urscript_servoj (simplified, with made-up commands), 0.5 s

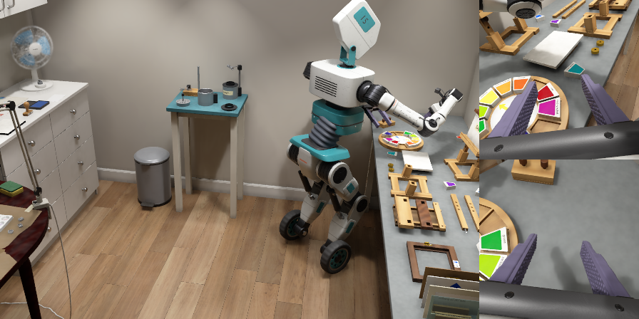R joints 50 40 -30 79 -92 96 -63, 529 -211 845, 2 61 -79, 100 -3 -1, 70. L joints 64 26 -90 128 -118 31 3, 227 -170 881, -16 -89 -43, -99 17 0, 70. Torso joints 276. Base. Camera -1853 -1882 1958, 49 74 -45, 84 -55 1
right: servoj([0.8646, 0.6934, -0.5172, 1.3874, -1.6074, 1.6839, -1.1012])
right: rq_move(116)
left: servoj([1.1130, 0.4466, -1.5764, 2.2359, -2.0660, 0.5347, 0.0494])
left: rq_move(116)
set_torso([0.276])
set_base([0.000, 0.000, 0.0000])

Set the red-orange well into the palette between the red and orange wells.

right: servoj([1.0197, 0.6926, -0.5437, 1.0317, -1.7809, 1.5212, -0.9858])
left: servoj([1.1137, 0.4468, -1.5770, 2.2354, -2.0633, 0.5332, 0.0475])
set_base([0.000, 0.000, -0.0001])
